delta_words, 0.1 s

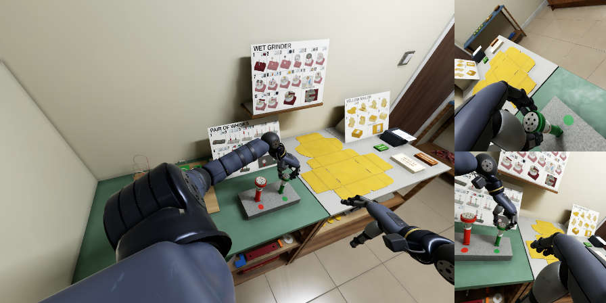R 361 491 239, -24 93 27, 19 -23 95, 96, tips 15 -12 123, 21 106 124, 4 106 125, -13 107 122, -28 104 102. L 268 604 506, 0 100 0, -100 0 -6, 32, tips 14 -21 124, 23 -68 125, 5 -69 125, -10 -43 56, -22 -42 50. Base. Head 61 42. Camera 770, 0 67 75, 100 0 0

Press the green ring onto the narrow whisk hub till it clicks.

R near 1t500500500 L up 3 tipaway 0 close 5t500501500i500500500m500500500r500500500l500500500 B500500500
